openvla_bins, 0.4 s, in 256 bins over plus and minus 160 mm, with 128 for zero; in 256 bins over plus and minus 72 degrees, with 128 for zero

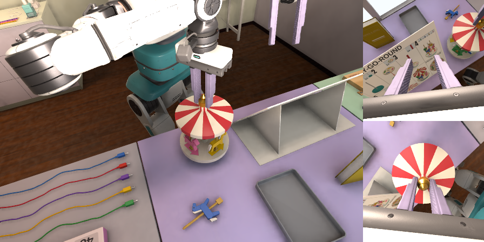R 63 -60 578, 9 66 75, -80 -40 45, 28. L 285 -226 562, 2 96 27, -99 -2 14, 52. Base. Camera 629, -9 -66 -75

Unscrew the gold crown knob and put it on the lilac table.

128 130 130 126 113 111 0 128 128 128 128 128 128 104 128 128 128
